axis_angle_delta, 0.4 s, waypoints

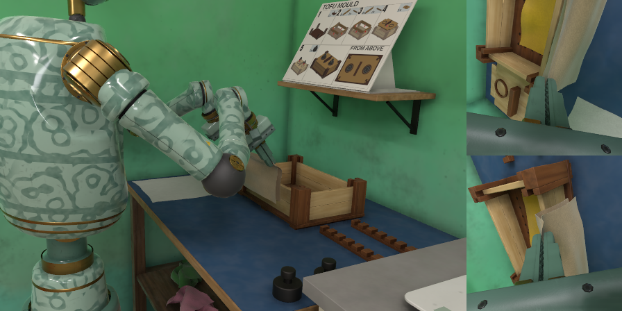R 532 -97 1002, 60 0 -80, -80 0 -60, 2. L 531 101 1005, 61 0 -80, -80 0 -61, 2. Base. Camera -105 -1129 1307, 44 87 -23, 89 -45 2

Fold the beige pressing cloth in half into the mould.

right position: 5.4 -0.4 2.0; rotation: -0.01 -1.00 -0.02 4.6; gripper: 0.1
left position: 5.4 -0.4 2.0; rotation: 0.01 -1.00 0.00 4.7
base: 0.0 0.0 0.1
